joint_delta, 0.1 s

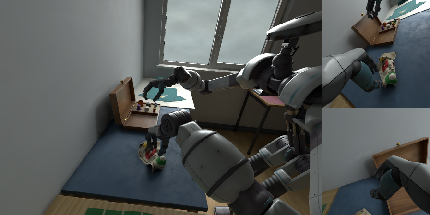R joints 69 50 -39 126 36 -66 99, 735 -121 1042, 31 68 -67, 91 -41 1, 42, tips 21 27 153, 30 89 155, 6 89 155. L joints 72 58 -46 119 71 -65 1, 652 187 916, 1 -2 -100, -66 75 -2, 30, tips 21 -33 153, 30 -84 155, 6 -83 155. Torso joints 429. Base. Camera 626 728 1401, 4 -90 -44, -99 -8 7

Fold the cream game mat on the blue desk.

R483456504511447509554499t500500500i499500500m500500500 L478490487490473524493499t500500500i500501500m500500500 B500500500
